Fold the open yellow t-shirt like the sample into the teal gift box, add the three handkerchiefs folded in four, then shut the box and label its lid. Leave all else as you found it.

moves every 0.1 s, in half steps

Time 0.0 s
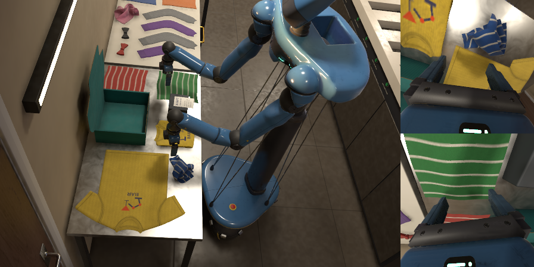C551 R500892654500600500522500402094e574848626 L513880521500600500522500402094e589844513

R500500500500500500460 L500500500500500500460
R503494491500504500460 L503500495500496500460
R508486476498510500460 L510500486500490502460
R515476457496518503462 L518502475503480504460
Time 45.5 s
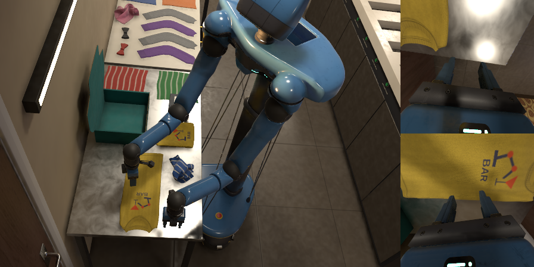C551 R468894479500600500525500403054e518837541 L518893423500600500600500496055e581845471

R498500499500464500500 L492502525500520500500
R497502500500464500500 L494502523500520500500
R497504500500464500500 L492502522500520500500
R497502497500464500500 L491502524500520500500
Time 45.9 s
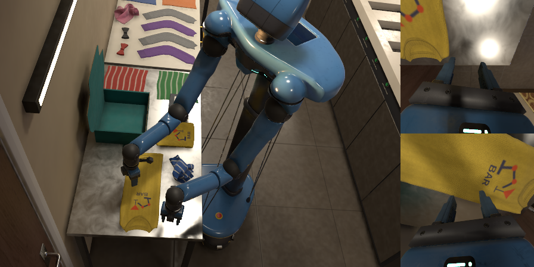C551 R467895479500600500551500414054e517837541 L516893428500600500598500480055e581846473

R497502497500464500500 L491500524500518500500
R497502500500464500500 L492500525500518500500
R497502500500464500500 L492502525500520500500
R498500499500464500500 L492502525500520500500
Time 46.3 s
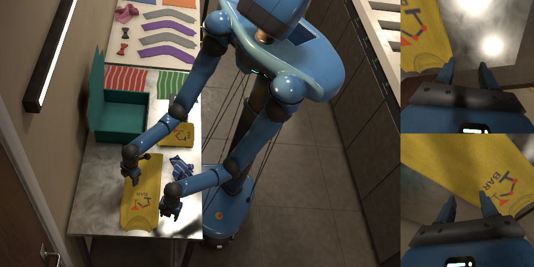C551 R466895478500600500573500431054e517836541 L514894434500600499594500466055e581847475

R498500499500464500500 L492502525500518500500
R496502499500462500500 L494502523500518500500
R496502499500462500500 L492502522502520501500
R498500499500464500500 L491500524502520501500
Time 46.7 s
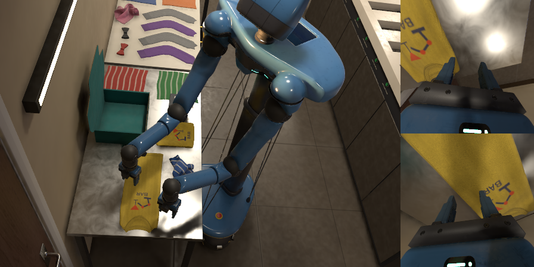C551 R466896478500600500589500455054e516836540 L512894439500600500588500453055e582847477

R498500499499464502500 L491500524500518500500
R498502499499464502500 L492502525500518500500
R497502500500464500500 L492502525500520500500
R497500500500464500500 L492502525500520500500
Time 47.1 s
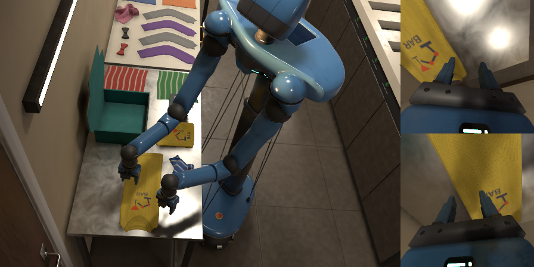C551 R465896478500600500598500481054e516836540 L510895444500600500580500440055e581848479

R498500499500464500500 L491502524500520500500
R498502499500464500500 L491502524500518500500
R498502499500464500500 L492500525500518500500
R497500500500464500500 L492500525500520500500
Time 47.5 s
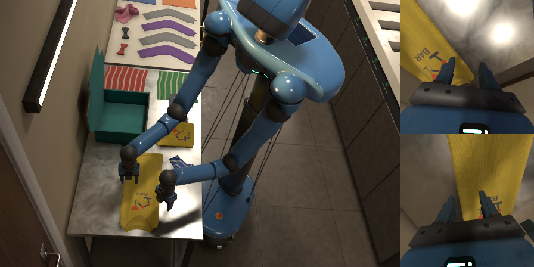C551 R465897478500600500600500509054e515835540 L508895449500600499570500429055e581848481

R497500500500462500500 L494502523500520500500
R500500500500464500500 L494502523500520500500
R500502500500464500500 L491502524500520500500
R500502500500464500500 L491502524500518500500
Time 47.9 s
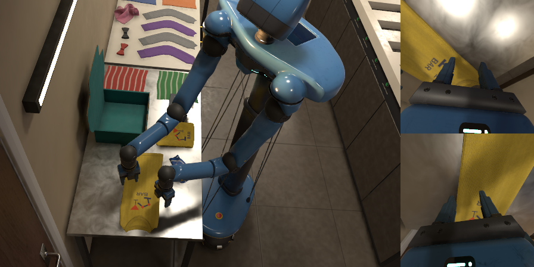C551 R464897478500600500593500537054e515835539 L506896455500600499559500419055e581848483

R498500499500464500500 L491502524500518500500
R498500499500464500500 L492500525501520498500
R498500499500462500500 L492500525501520498500
R497500500500462500500 L492502525500520500500
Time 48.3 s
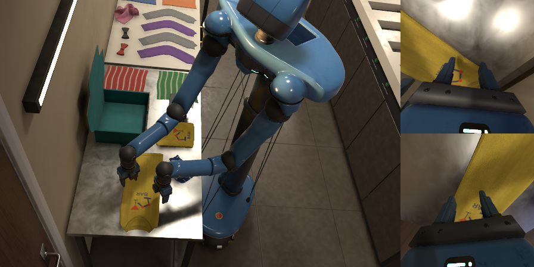C551 R464897477500600500579500562054e515835539 L505896460500600500546499411055e580848484

R497500500500464500500 L491502524500518500500
R500500500500464500500 L492502525500518500500
R500500500500464500500 L492502525502520501500
R500500500500464500500 L492502525502520501500
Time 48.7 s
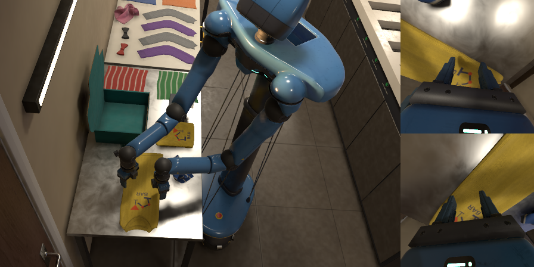C551 R464897477500600500558500581054e514834539 L503897465500600500532500405055e579848486

R498500499500464500500 L492500525500520500500
R498500499500464500500 L491500524500520500500
R500500500500464500500 L491502524500520500500
R500500500500464500500 L492502525500518500500
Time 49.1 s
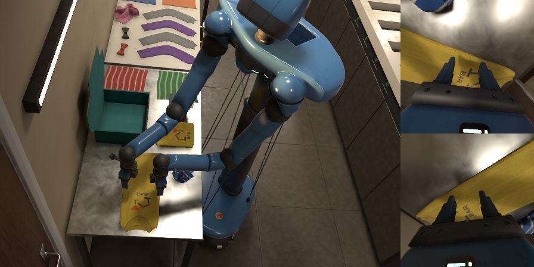C551 R463898477500600500534500594054e514834539 L501897471500600500517500402055e578848487

R500500500500464500500 L492500525500518500500
R500498500499464502500 L492500525500520500500
R500498500499462502500 L491502524500520500500
R500500500500466500500 L491502524500518500500
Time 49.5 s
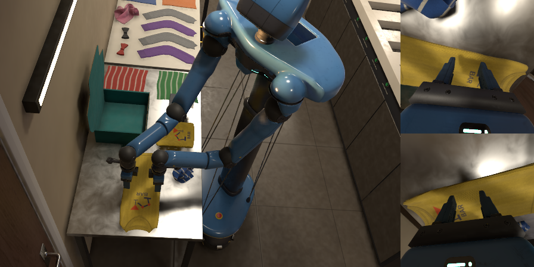C551 R463897477499600500506500600054e514834539 L499898476500600500503500400055e577847489

R500500500500480500500 L496500515500512500500
hold
hold
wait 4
L501500498
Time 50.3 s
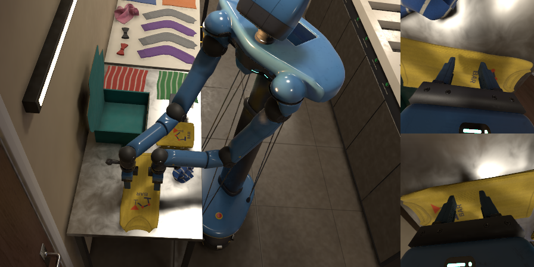C551 R463898477500600500500500600054e514834539 L498898477500600500499500400055e577847489

hold
hold
L500498500
R501504498 L500504500
R500514500 L500514500
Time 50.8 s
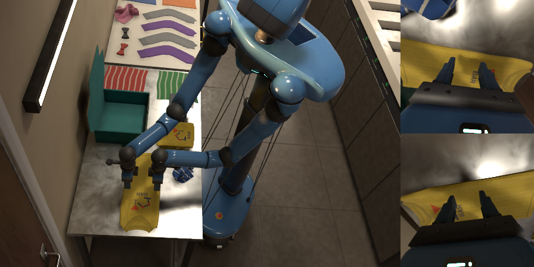C551 R463898477500600500500500600054e514834539 L498899477500600500499500400055e577847489

R498524499 L500524500
R497532500 L500532500
R499534502 L500534500
R499532502 L502532501
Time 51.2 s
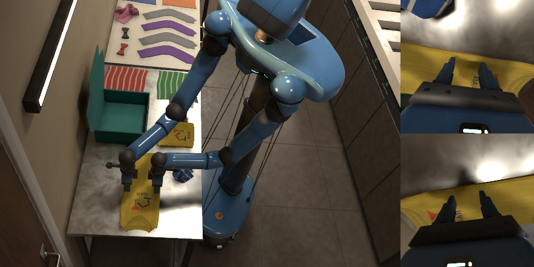C551 R463906477500600500500500600054e514833538 L498906477500600500499500400055e577847489

R500526500 L502526501
R500520500 L500522500
R500516500 L500518500
R500514500 L500514500
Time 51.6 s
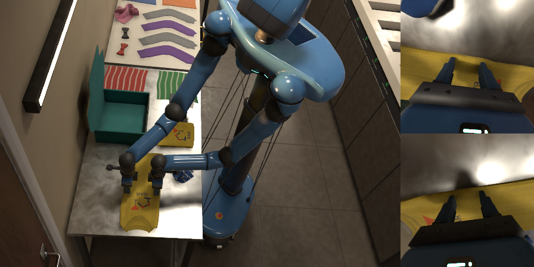C551 R463910477500600500500500600054e513832537 L498910477500600500499500400055e577847489

R500512500 L500510500
R500506500 L500506500
R500504500 L500504500
hold
